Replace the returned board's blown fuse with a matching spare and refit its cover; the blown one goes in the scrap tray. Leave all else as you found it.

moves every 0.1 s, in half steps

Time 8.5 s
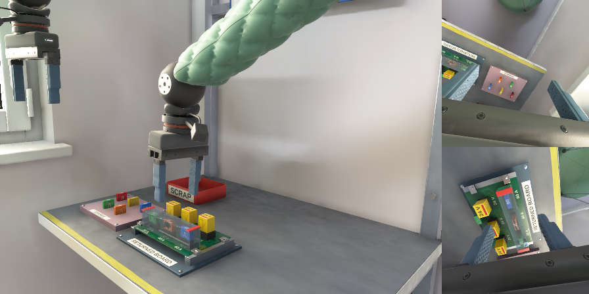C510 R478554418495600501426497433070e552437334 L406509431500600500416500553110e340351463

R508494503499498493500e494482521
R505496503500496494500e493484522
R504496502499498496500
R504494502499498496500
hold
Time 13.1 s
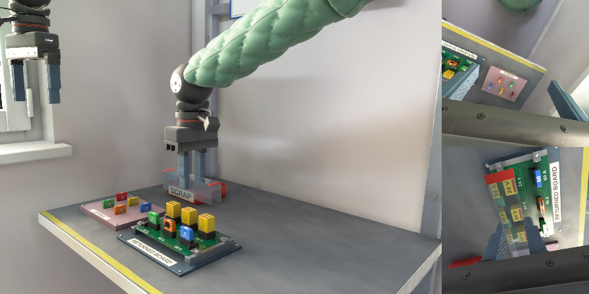C510 R486553437500600499429499430029e552446342 L406509431500600500415500553110e340351463

R576502574e492504531
R566520565e491516538
R552544553e490528541
R527564530e491540538
R509578510e491546532 Le500516516
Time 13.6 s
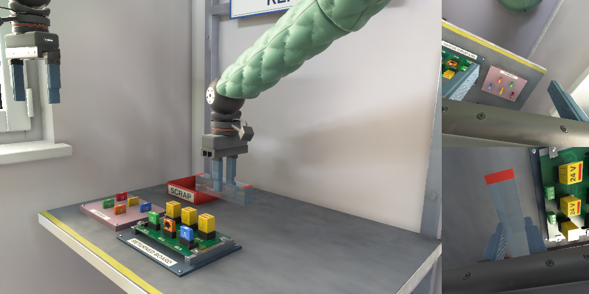C510 R502562452500600499428499430029e550450350 L406509431500600500416500553110e339351463

R500578500e491546529
R497568500e491540526
R496548498
R496532498
R497514497
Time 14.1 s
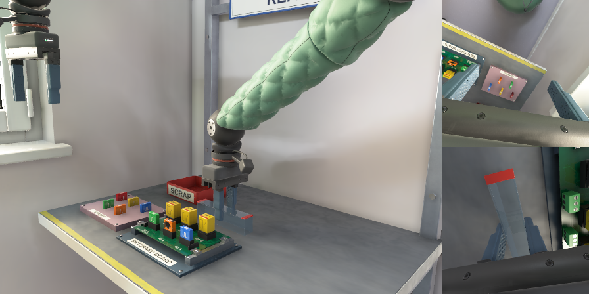C510 R502578452500600500428500430029e549458354 L406509431500600500415500553110e340351463

hold
hold
R497498500
R497498500500498500516
hold
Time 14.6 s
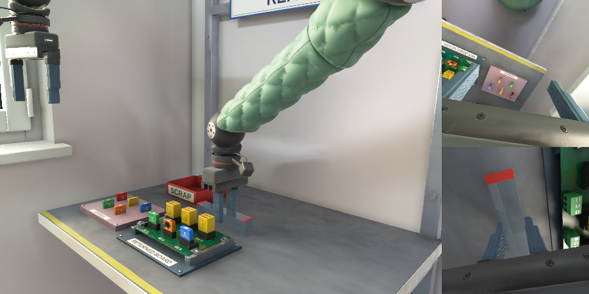C510 R502579452500600500429500430029e549459354 L406509431500600500416500553110e340351464

hold
hold
R497494500
R497478500
R496460498
